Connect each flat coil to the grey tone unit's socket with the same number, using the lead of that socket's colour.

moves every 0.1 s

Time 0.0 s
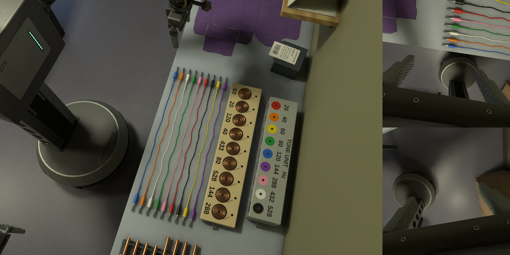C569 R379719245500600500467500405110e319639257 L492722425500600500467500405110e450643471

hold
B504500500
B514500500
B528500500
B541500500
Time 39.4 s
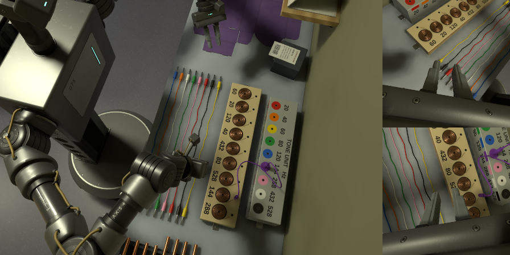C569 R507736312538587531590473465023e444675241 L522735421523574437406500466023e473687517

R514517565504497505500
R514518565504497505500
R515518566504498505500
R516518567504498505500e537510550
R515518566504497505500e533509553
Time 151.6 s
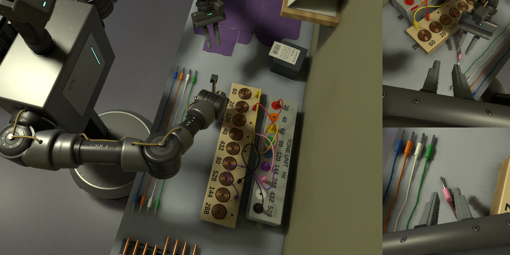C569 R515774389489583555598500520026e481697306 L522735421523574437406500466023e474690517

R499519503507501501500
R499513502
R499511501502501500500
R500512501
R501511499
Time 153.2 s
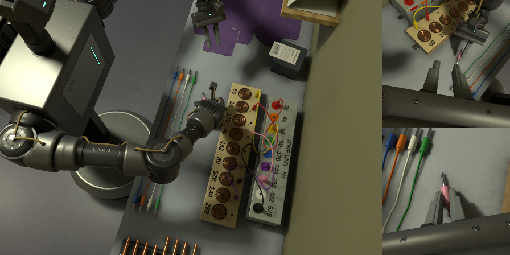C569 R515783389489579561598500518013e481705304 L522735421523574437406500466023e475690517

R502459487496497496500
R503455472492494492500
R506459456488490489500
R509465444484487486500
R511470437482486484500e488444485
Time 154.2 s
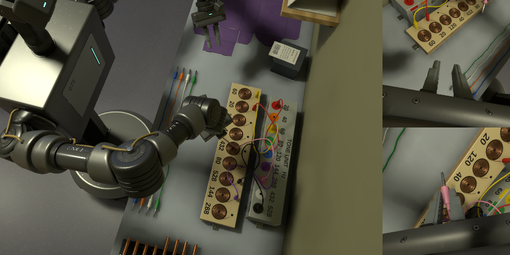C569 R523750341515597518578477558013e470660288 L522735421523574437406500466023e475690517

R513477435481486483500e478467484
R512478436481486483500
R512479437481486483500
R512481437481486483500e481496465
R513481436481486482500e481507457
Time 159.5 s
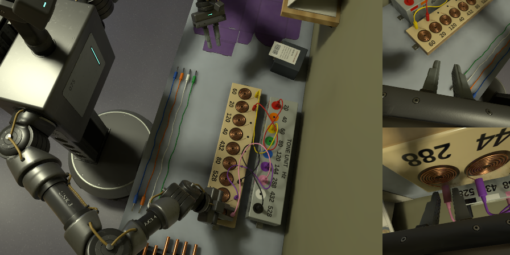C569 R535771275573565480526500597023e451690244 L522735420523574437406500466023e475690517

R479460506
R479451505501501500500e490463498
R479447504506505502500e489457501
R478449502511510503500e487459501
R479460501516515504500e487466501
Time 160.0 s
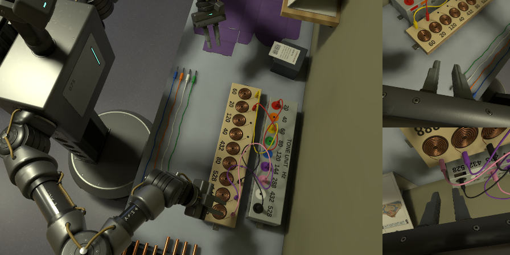C569 R524748277571568481531493595023e445673242 L522735421523574437406500466023e475690517

R480472500519518505500
R481482499521519506500
R483486499521519505500
R483489500521519505500
R483489500521519505500
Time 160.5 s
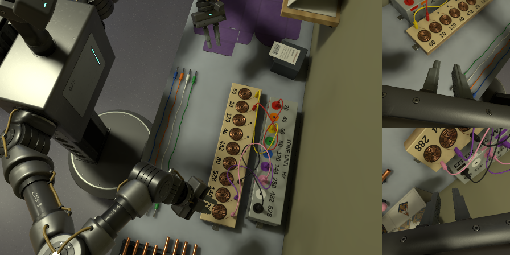C569 R515737277560579486560467573023e438665241 L522735421523574437406500466023e475690517

R483491501521518505500
R483492501520518505500
R483493501520518505500
R483494500521518505500
R484495501521518505500e481501489
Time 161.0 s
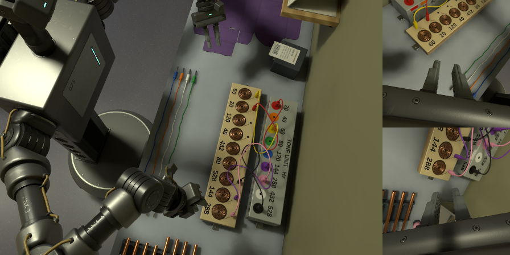C569 R507733278551586498581453536023e430665236 L522735421523574437406500466023e475690517

R484496501521519505500
R484497501520518505500
R485498501519517505500
R490499501512511503500
hold
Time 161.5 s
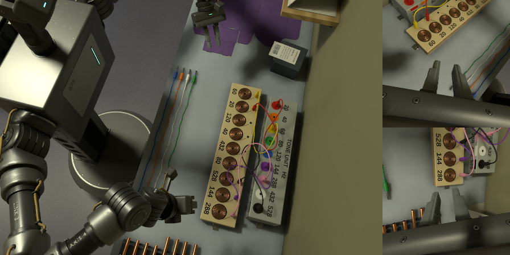C569 R500732278546588512589454497023e421667230 L522735421523574437406500466023e475690517

R500500500501501500500
hold
hold
R500506526503500502500
R501512553505501505500
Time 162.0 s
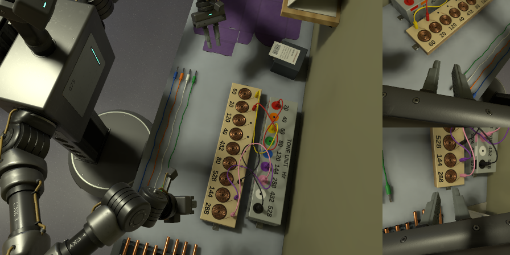C569 R499732279546588513589455494023e423668231 L522735421523574437406500466023e475690517

R501516569506501506500e547492529
R502516570506502506500
R500516569507502507500
R500515568507501506500
R500515567507501506500e544502540
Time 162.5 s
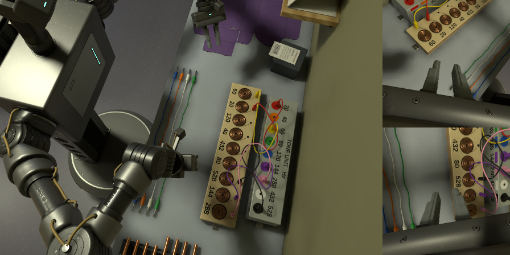C569 R500741315536591522593467487023e447666247 L522735421523574437406500466023e475690517

R501515568507501506500e542504543
R501515569507502506500e539507544
R501515569507502506500e537511547
R501514567507502506500e534514549
R500514568507501506500e531516549
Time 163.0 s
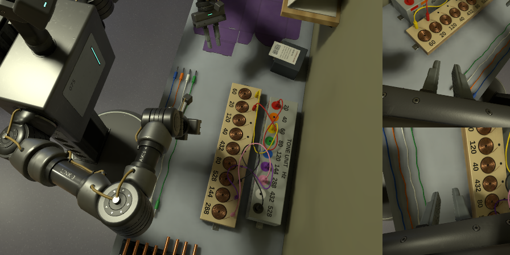C569 R501748346528591531596477481023e466670270 L522735421523574437406500466023e475690517

R500515568507501506500e527517549
R501515568507501506500e524520551
R501515567507502506500e520520550
R501515567507502506500
R501517567507502506500
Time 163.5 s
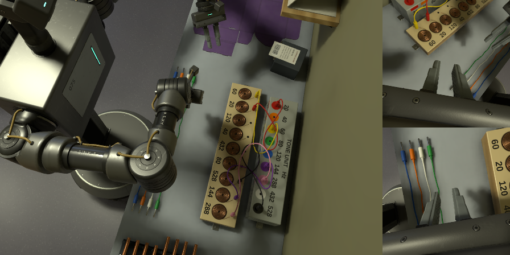C569 R501756384518589542597492476023e478679296 L522735421523574437406500466023e475690517

R503521565506501505500
R505529561505501503500
R507532554503501502500e503529549
R505523533e500516533
R502509513501500500500
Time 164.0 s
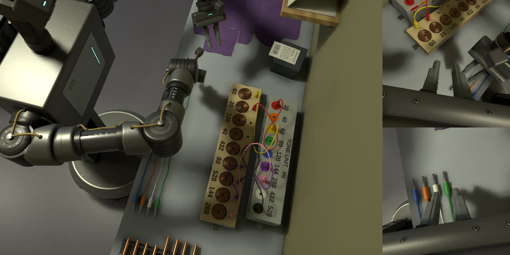C569 R503769412512587548597500474023e481692321 L522735421523574437406500466023e475690517

hold
hold
R501500498
R501506501504500499500
R502516505510500497500
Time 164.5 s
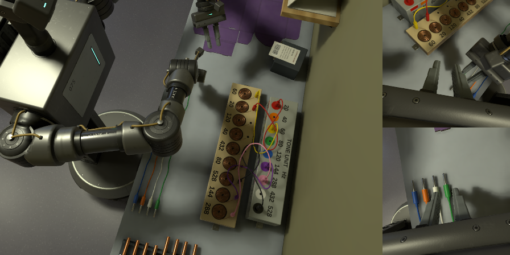C569 R504770412513586550597500474023e481694320 L522735421523574437406500466023e475690517

R501523505513501496500
R501525503513501496500
R501521502510500497500
R500517502506500498500
R500513502503500499500
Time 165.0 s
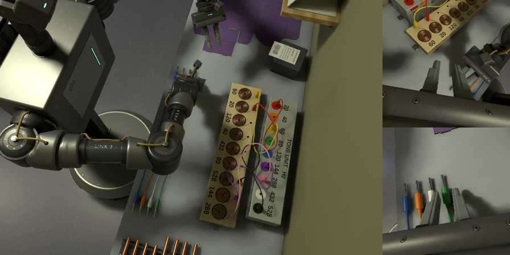C569 R504780414518575564597500474023e481710311 L522735420523574437406500466023e475690517

R500512501
R500509500
R500505499
hold
hold
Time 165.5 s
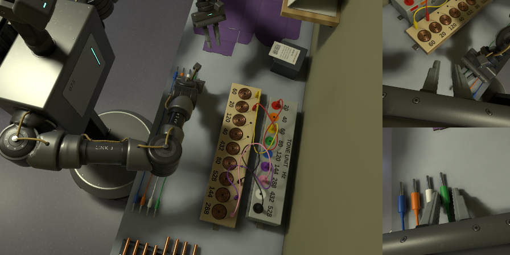C569 R504783415518574565596500474022e480714311 L522735421523574437406500466023e475690517

hold
R500503500499500500478
hold
hold
hold
R503499499
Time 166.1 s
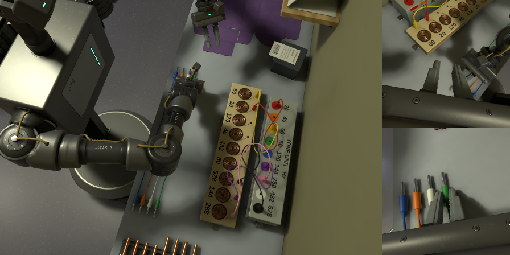C569 R504783415518574565597500474012e480714311 L522735421523574437406500466023e475690517

R503483498499500499500e502484498
R505465495498499497500e504468497
R511455487493495492500e504453496
R519457477488491486500e502447497 Le499497500
R526465471485489482500e500448499
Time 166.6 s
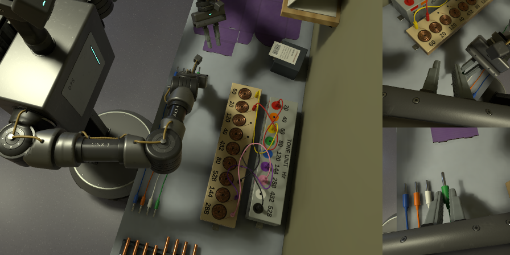C569 R507770411521576561597491478012e481697310 L522735421523574437406500466023e474689517

R529473468484488481500e497453499 Le501504500
R531475467483487480500
R531478467482486481500
R531478467481486481500
R531478467481485481500
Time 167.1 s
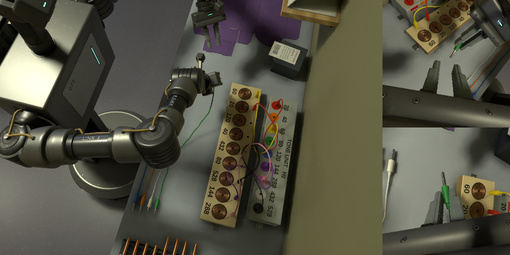C569 R522757395535582544590457508012e479677309 L522735421523574437406500466023e475690517

R531479466481485482500
R531480466481485483500e491471501
R531480466481485483500e491473502
R531480466480485484500e491475502
R532481466480484485500
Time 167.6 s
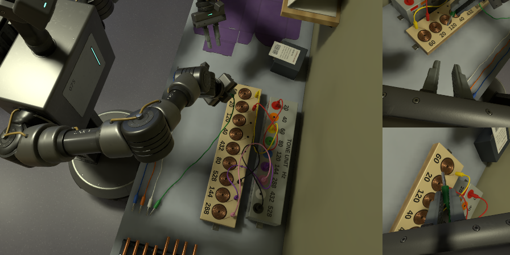C569 R539746376553581527564442550012e475663309 L522735421523574437406500466023e475690517

R532482465479484486500
R532483465478484487500
R532483465478484487500e497493497
R532484466478484488500e499498496
R531485465477485489500e501503493
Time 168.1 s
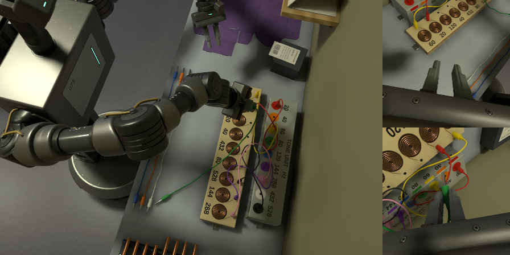C569 R555737359564575514533457584012e473658308 L522735421523574437406500466023e475690517

R532486465476485490500e503508492
R531489465476485491500e505512491
R531500466476485492500e506517493
R529513469478487493500e508524493
R521533477484491495500e511532495
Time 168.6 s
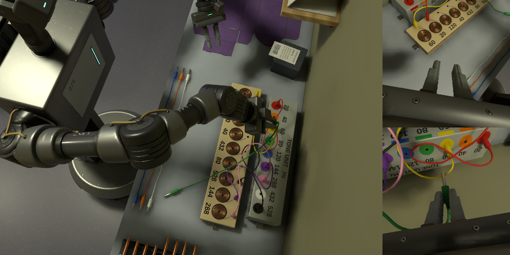C569 R571735342573568502505492600012e475665304 L522735421523574437406500466023e475690517

R511546487491495497500e511538494
R503542495e509535494
R500529499e505525495
R499513500
hold
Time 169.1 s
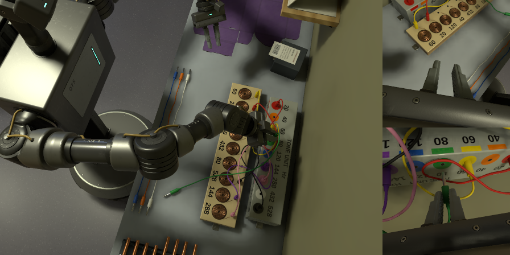C569 R574752339575567500500500600012e479678302 L522735421523574437406500466023e475690517

hold
hold
hold
R500502502500499500500
R500504503
R499508502
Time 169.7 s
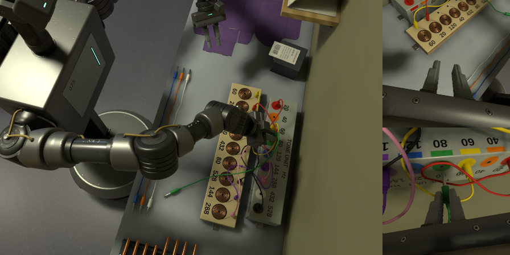C569 R574753339575567500500500600012e479679302 L522735421523574437406500466023e475690517

R499510501
R500512500
R500513500500500501500
R499516500
R501518501
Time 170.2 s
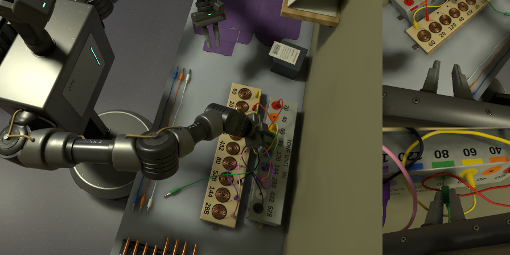C569 R573758339574567500500500600012e480683303 L522735420523574437406500466023e475690517

R500511500
R500506500
hold
hold
R501513500
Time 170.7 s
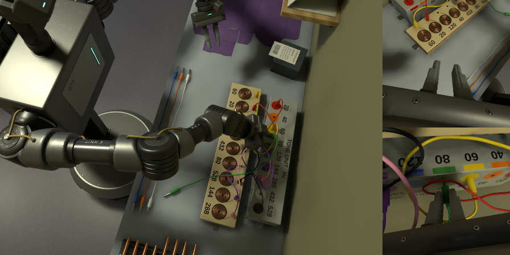C569 R573760339575566500500500600012e480684303 L522735421523574437406500466023e475690517

R501520500
R501520500
hold
hold
R501513500500500503500
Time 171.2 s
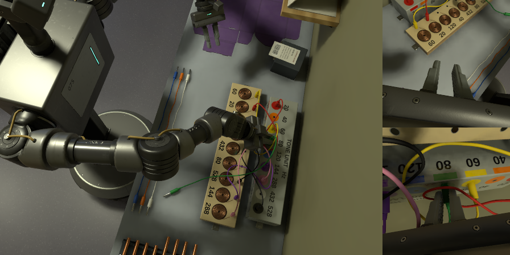C569 R573763339575566500500500600012e480687303 L521734421523574437406500466023e475690517

R501515500
hold
R501514500
R501507500
R501500500500499502500
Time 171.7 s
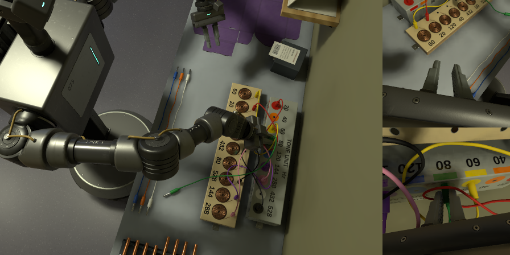C569 R573763339575566500500500600012e480687303 L522735421523574437406500466023e475690517

R500498500
hold
hold
R500498500500500500510
R500499500
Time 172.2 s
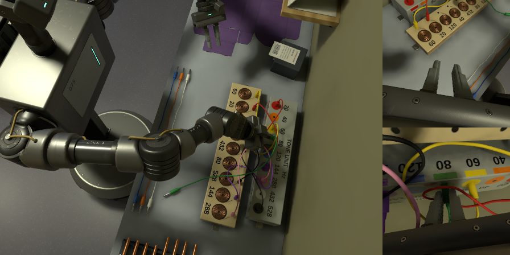C569 R574763339574567501499500600016e480686303 L522735421523574437406500466023e475690517

R500500500
R498499500
R490488500
R481473500
R477456499
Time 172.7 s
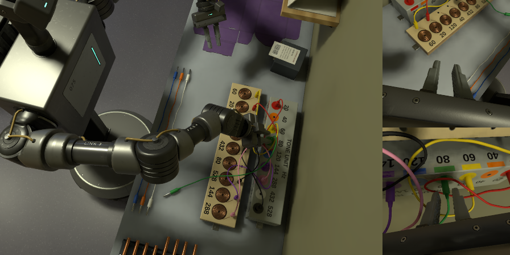C569 R569756340574567501499500600022e479681300 L522735421523574437406500466023e475690517

R476447498501502500500
R473446491506507503500
R469453484512513505500
R467465478517517507500
R467478475520519508500
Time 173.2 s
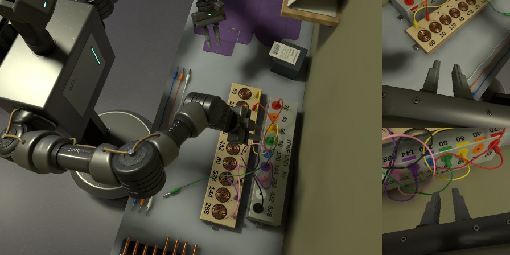C569 R556734335571571500514486598022e472664289 L522735421523574437406500466023e475690517

R468487473521521508500
R469490474521521508500
R469493475520521508500e483494468
R469494475520521509500
R469495475520521509500
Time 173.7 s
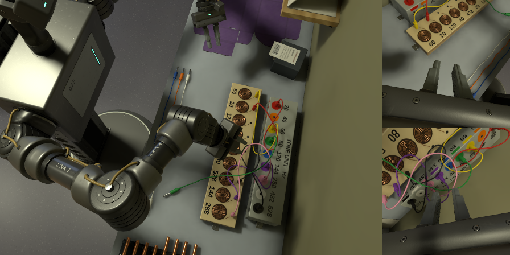C569 R539729321560580503553457573022e463660272 L522735421523574437406500466023e475690517

R469496476521521508500
R469498476521521508500
R469499476521520508500
R470499476520520508500
R470500476520520508500
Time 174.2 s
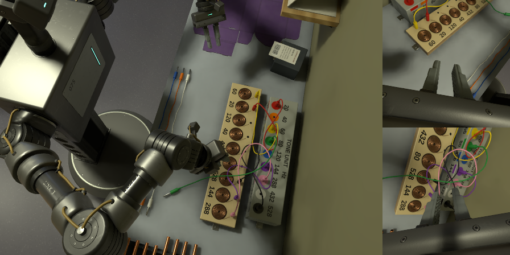C569 R523727309553584513578446532022e452663254 L522735421523574437406500466023e475690517

R470501477520520508500
R470503477520520508500e468511467
R470503477521521508500
R470503478521520508500
R471504478520520508500
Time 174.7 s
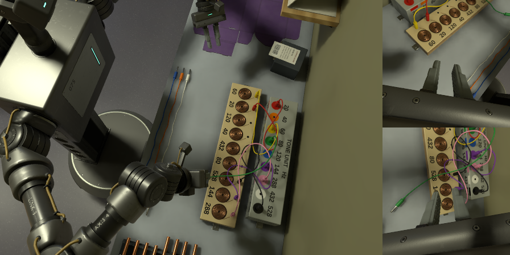C569 R510729299549584524587453488022e435670237 L522735421523574437406500466023e475690517

R473504479519519508500
R482503486512512505500
R493501494505505502500
R499500500
hold
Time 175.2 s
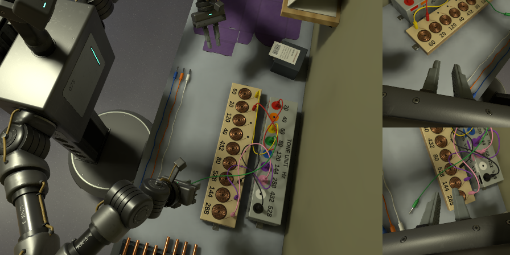C569 R502730293548583530586463464022e425675230 L522735421523574437406500466023e475690517

hold
R488503490508507503500 L493505475501507500504
R476506481516515506500 L487510450503514499500
R470508474520520507500 L484513434504519499500
R469509473521521507500 L484513433504519499500e549495449
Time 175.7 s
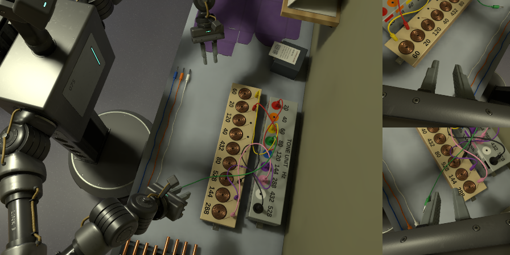C569 R493732286549579537578479441022e414681224 L517739402511577437401502485027e487689507

R469508475521521508500 L484514435503519499500e546496445
R471507479519518507500 L484513439503519499500e542498442
R482504487512512505500 L484513439503519499500e538499438
R493502494 L484514437503518499500e533499433
L485514437503518499500e528500432
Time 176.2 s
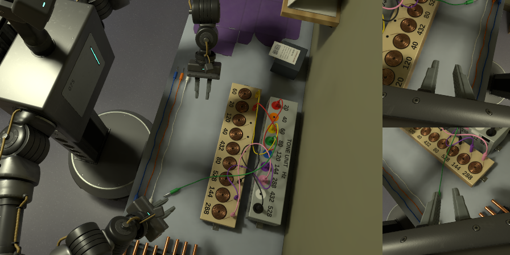C569 R484734279551574543564500423022e394688220 L510745373494580440401503514027e507688476

L485514438503519499500e523500430
L484513438503519499500e517500426
L483512438503519499500e511500424
L484513438503518499500e505498425
L485513439503518499500
